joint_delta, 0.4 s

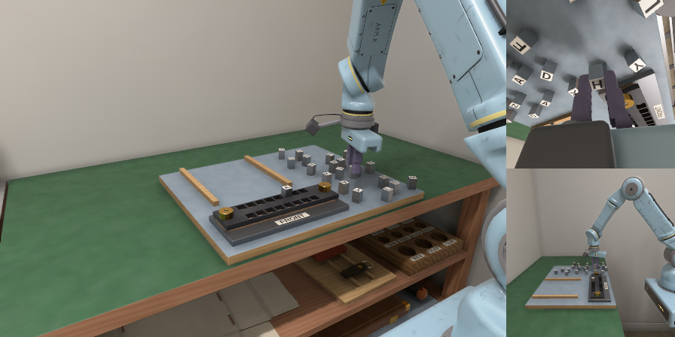R joints 1 32 -25 114 9 45 60, 492 -158 78, 0 0 -100, -94 35 0, 15. Torso joints 525. Camera -37 391 363, 81 -46 -37, -50 -87 0

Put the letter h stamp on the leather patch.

R452447578529416497350494
